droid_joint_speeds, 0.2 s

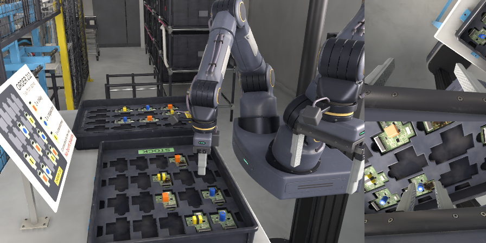R joints -52 56 -1 86 -15 55 79, 352 165 117, 0 -1 -100, -29 -96 1, 34. L joints 18 -18 -28 107 -23 75 -14, 187 485 275, 0 0 -100, 48 -88 0, 110. Torso joints 517. Base. Camera 554 1011 624, -15 -91 -39, -99 16 1

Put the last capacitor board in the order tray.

[-0.19, 0.47, 0.20, -0.76, 0.00, 0.33, -0.25, 0.69, 0.00, 0.00, 0.00, 0.00, 0.00, 0.00, 0.00, 0.00, 0.000, 0.000, 0.000, 0.00]
